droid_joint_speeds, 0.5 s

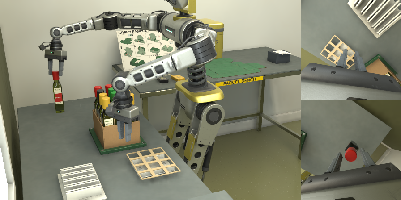R joints 93 37 -107 42 111 -73 -44, 615 -359 979, 14 15 -98, 71 -70 0, 56. L joints 103 66 -123 93 -86 68 57, 437 391 922, 0 0 -100, 52 -85 0, 22. Torso joints 462. Base. Camera 714 1587 1522, -28 -89 -35, -95 31 -3

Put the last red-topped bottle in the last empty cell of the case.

[-0.03, -0.01, 0.01, -0.02, 0.00, 0.01, -0.01, 0.86, 0.00, 0.00, 0.00, 0.00, 0.00, 0.00, 0.00, 0.80, 0.000, 0.000, 0.000, 0.000]
